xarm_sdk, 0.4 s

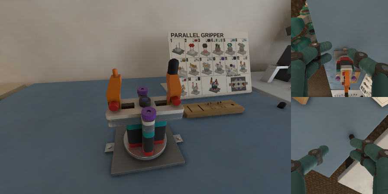R 441 -556 148, 0 0 -100, 62 -79 0, 36, tips 0 -27 146, 12 26 147, -12 26 146. L 342 253 224, 0 -31 -95, 100 -7 2, 26, tips 0 22 145, 12 -21 146, -12 -21 146. Base. Head -9 30. Camera 197 -15 250, 85 -14 -51, -16 -99 0
right.set_servo_cartesian([440.5, -555.7, 148.1, -179.9, 0.0, 38.0])
right.set_gripper_position(241)
right.move_thumb(0.0, -27.2, 145.6)
right.move_index(11.5, 25.7, 146.8)
right.move_middle(-11.5, 25.5, 146.2)
left.set_servo_cartesian([342.5, 252.7, 224.3, 178.6, 17.8, 85.6])
left.set_gripper_position(172)
left.move_thumb(0.0, 21.7, 145.2)
left.move_index(11.5, -20.8, 146.5)
left.move_middle(-11.5, -21.1, 146.2)
base.move(0.0, 0.0, 0.0)
head.move(-9.3, 30.5)

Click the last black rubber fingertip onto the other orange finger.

right.set_servo_cartesian([446.5, -595.2, 91.8, -180.3, -0.1, 48.5])
right.set_gripper_position(242)
right.move_thumb(0.0, -27.0, 145.6)
right.move_index(11.5, 25.8, 146.7)
right.move_middle(-11.5, 25.6, 146.2)
left.set_servo_cartesian([342.4, 252.6, 224.2, 178.6, 17.8, 85.6])
left.set_gripper_position(170)
left.move_thumb(0.0, 21.4, 145.2)
left.move_index(11.5, -20.9, 146.4)
left.move_middle(-11.5, -21.2, 146.2)
base.move(0.0, 0.1, 0.0)
head.move(-9.2, 30.5)
